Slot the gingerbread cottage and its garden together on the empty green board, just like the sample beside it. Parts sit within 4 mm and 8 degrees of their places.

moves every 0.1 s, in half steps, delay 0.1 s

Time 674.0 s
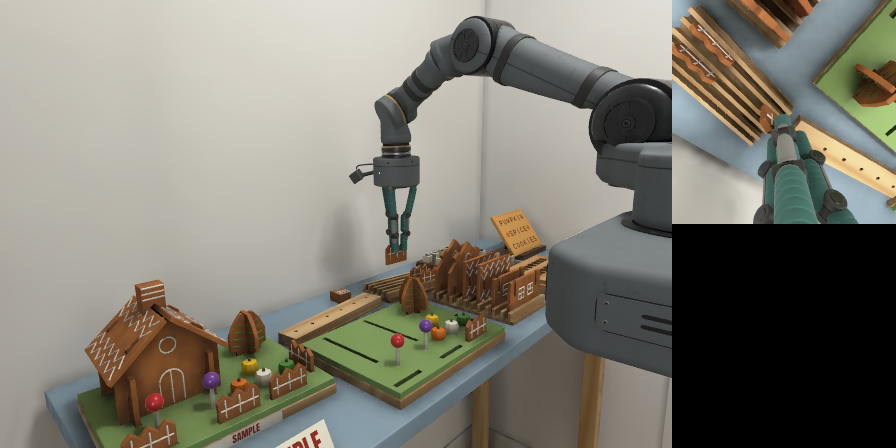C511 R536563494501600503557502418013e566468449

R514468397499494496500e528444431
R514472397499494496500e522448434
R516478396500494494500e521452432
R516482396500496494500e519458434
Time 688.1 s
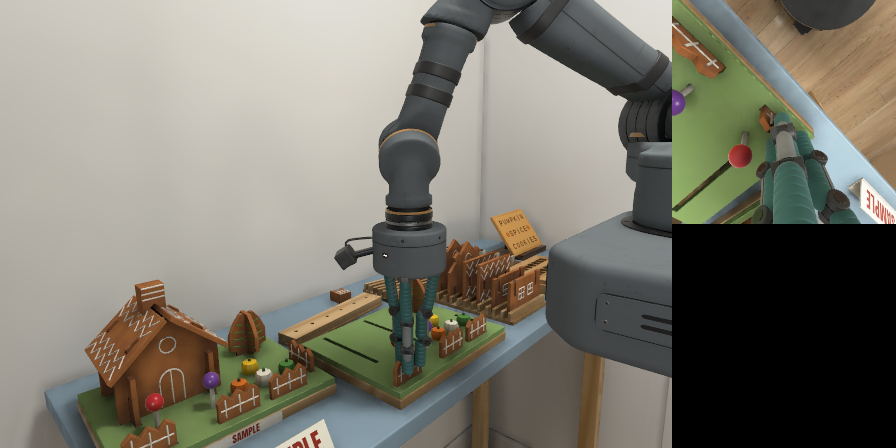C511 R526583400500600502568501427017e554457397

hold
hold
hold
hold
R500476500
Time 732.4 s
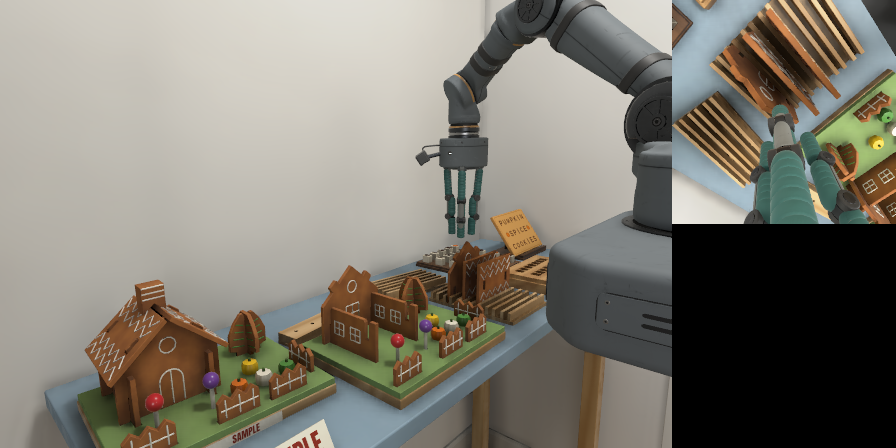C511 R572556494499600500567500426032e591454444

R520506517
hold
hold
hold
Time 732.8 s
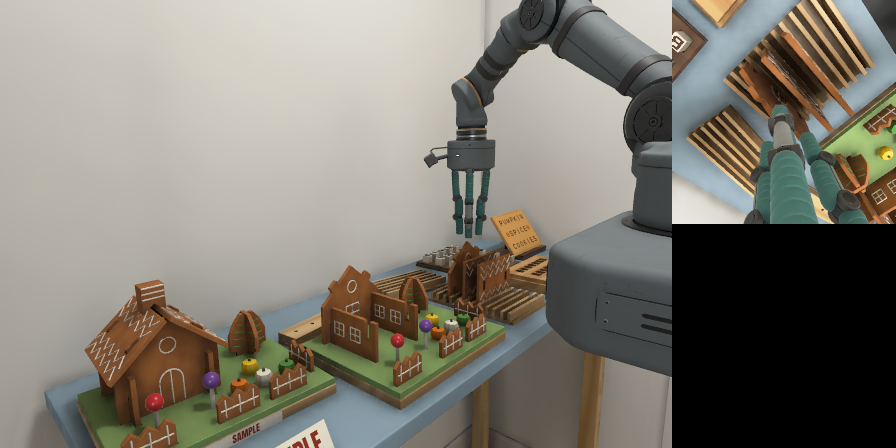C511 R576557497500600500566500425032e593457447

R499510499
R500522497
R500534500
R500540500
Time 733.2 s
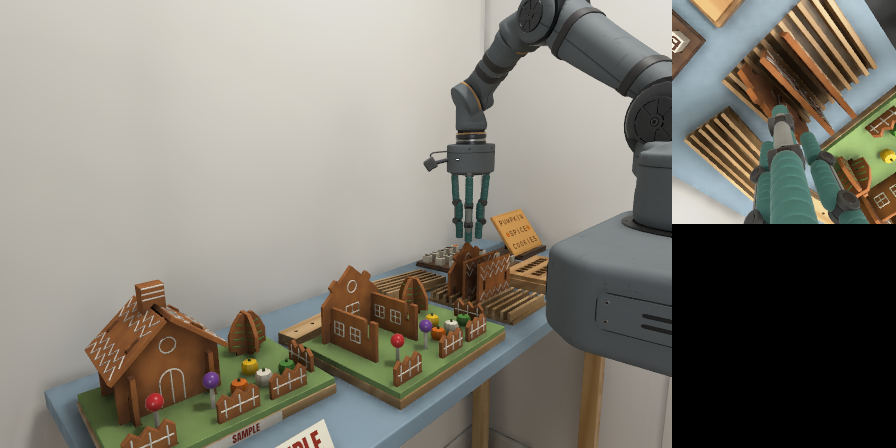C511 R576559497500600500566500425032e593457447

R500542500
R500536500e501522507
R500522500
hold
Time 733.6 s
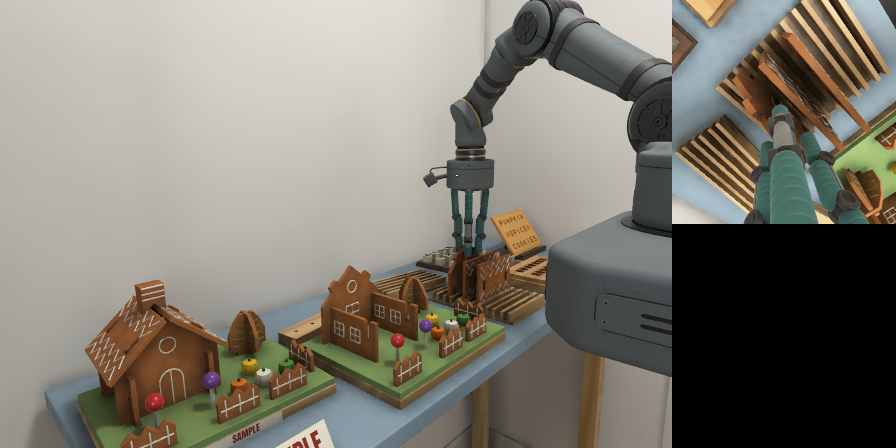C511 R576568497500600500566500425032e593462450

hold
R500500500500500500476
hold
hold
hold
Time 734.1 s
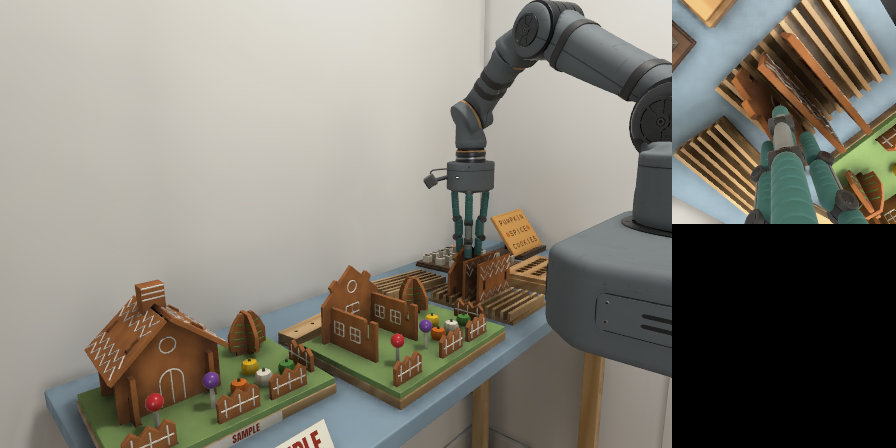C511 R576569497500600500566500425027e593462450

hold
hold
hold
R500500500500500500495
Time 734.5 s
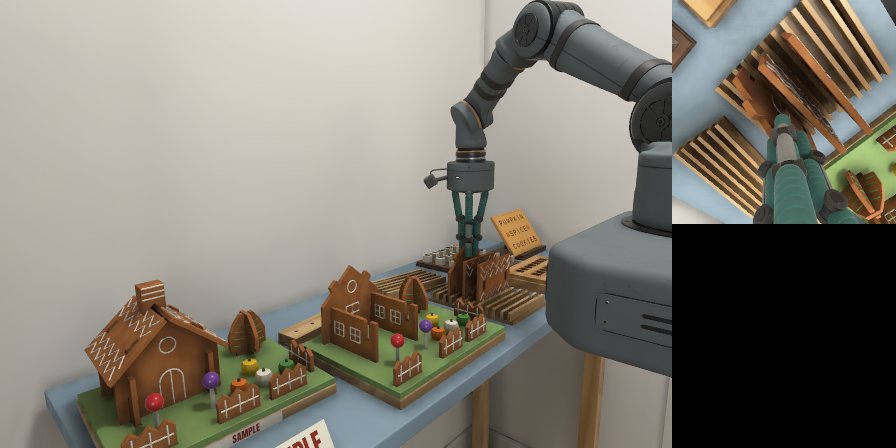C511 R576569497500600500566500425013e593462450

hold
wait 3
R500476500
R500448500
R500420497
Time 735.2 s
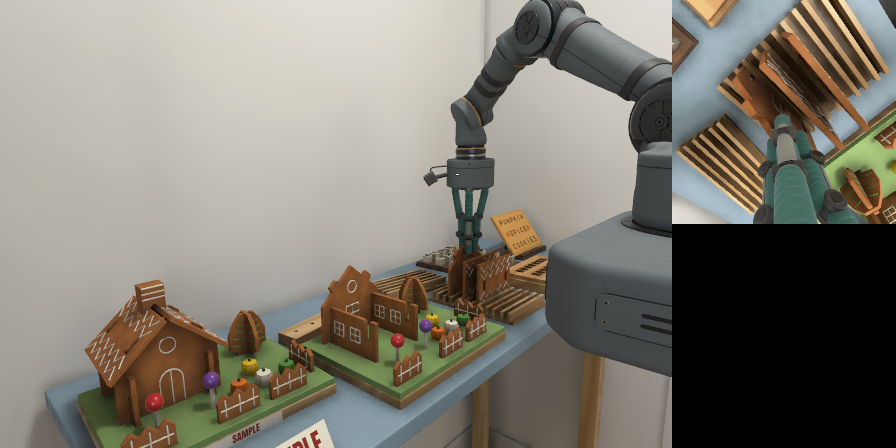C511 R576565497500600500566500425013e593461449

R494406491
R481406474
R465420453
R449444433
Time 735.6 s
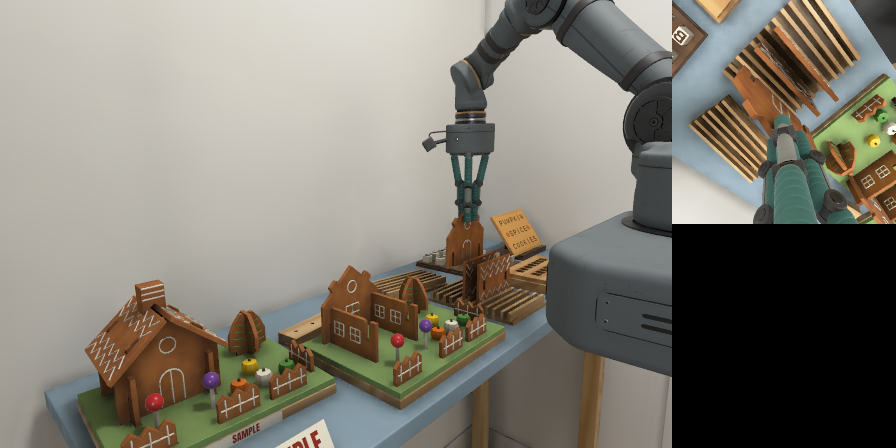C511 R573547493500600501566501425013e594452443

R440460421
R438472416500498500500
R438478416e487478449
R438484416
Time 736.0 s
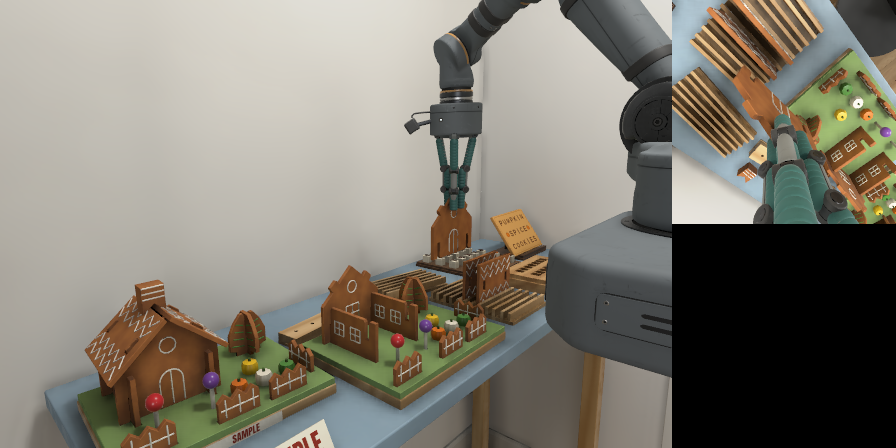C511 R561538477500600502567501426013e590443430

R438488416
R435496416
R435502416497498500500
R438508416
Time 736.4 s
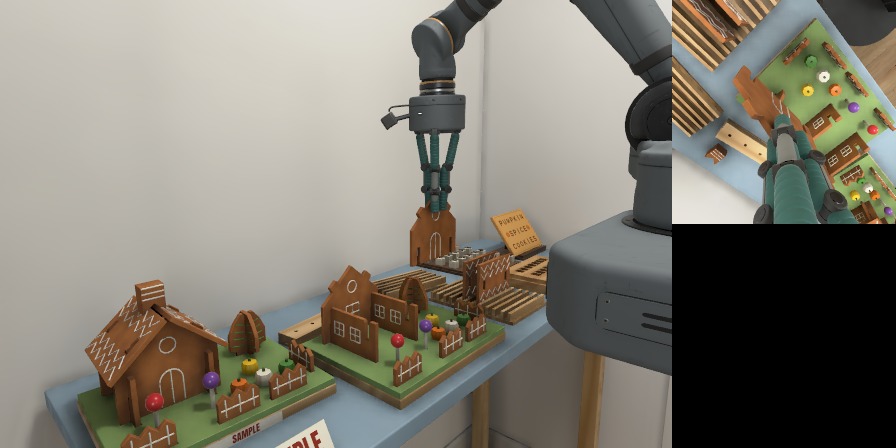C511 R547536459500600502567501426013e586439420

R438512416
R438516416
R439520417
R440524421
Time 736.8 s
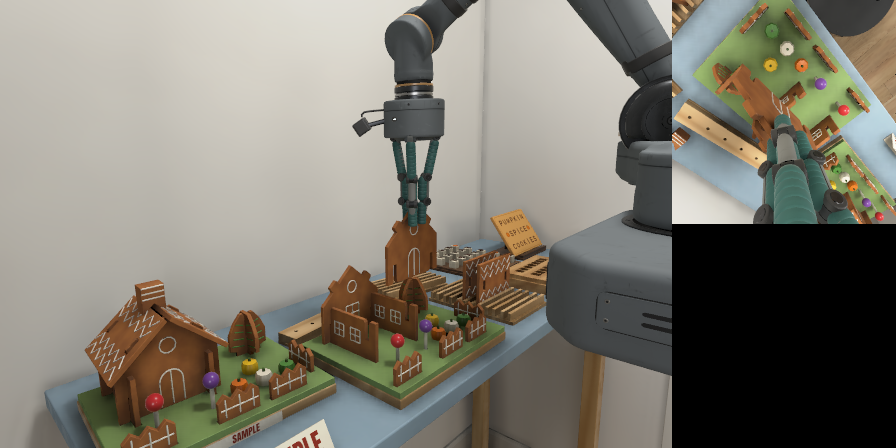C511 R535539443500600501568501426013e579437413

R446524427
R460526444
R474526464
R488516484
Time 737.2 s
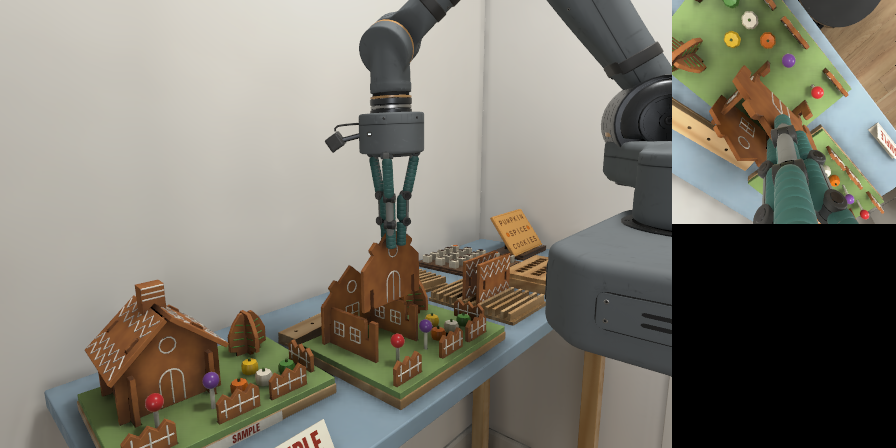C511 R523545427500600501568501426013e571439409

R496506496499498501500
hold
hold
R501506501
